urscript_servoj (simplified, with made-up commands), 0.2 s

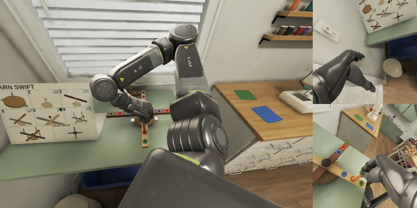R joints 133 60 -131 134 -62 109 33, 227 -327 1001, 1 -7 -100, -83 -56 3, 0, tips 15 49 122, 24 47 124, 5 48 123, -10 40 59, -21 40 53. L joints 44 72 -20 125 80 -82 18, 399 298 1041, 0 0 -100, -91 42 0, 96, tips 15 12 123, 21 -106 124, 4 -106 125, -13 -107 122, -28 -104 102. Torso joints 289. Base. Head -62 43. Camera 49 -72 1384, 31 -65 -69, -89 -46 4
right: servoj([2.3146, 1.0492, -2.2880, 2.3382, -1.0831, 1.8993, 0.5771])
right: rq_move(255)
right: set_thumb([0.015, 0.049, 0.122])
right: set_index([0.024, 0.047, 0.124])
right: set_middle([0.005, 0.048, 0.123])
right: set_ring([-0.010, 0.040, 0.059])
right: set_little([-0.021, 0.040, 0.053])
left: servoj([0.7731, 1.2538, -0.3468, 2.1855, 1.4011, -1.4271, 0.3187])
left: rq_move(0)
left: set_thumb([0.015, 0.012, 0.123])
left: set_index([0.021, -0.106, 0.124])
left: set_middle([0.004, -0.106, 0.125])
left: set_ring([-0.013, -0.107, 0.122])
left: set_little([-0.028, -0.104, 0.102])
set_torso([0.289])
set_base([0.000, 0.000, 0.0000])
set_head([-1.0907, 0.7425])

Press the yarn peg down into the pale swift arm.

right: servoj([2.3234, 1.0538, -2.2805, 2.3363, -1.0703, 1.9053, 0.5727])
right: rq_move(254)
right: set_thumb([0.020, 0.078, 0.104])
right: set_index([0.019, 0.033, 0.116])
right: set_middle([0.005, 0.033, 0.114])
right: set_ring([-0.010, 0.041, 0.057])
right: set_little([-0.021, 0.041, 0.052])
left: servoj([0.7754, 1.2538, -0.3461, 2.1856, 1.4025, -1.4290, 0.3190])
set_base([0.000, 0.000, -0.0002])
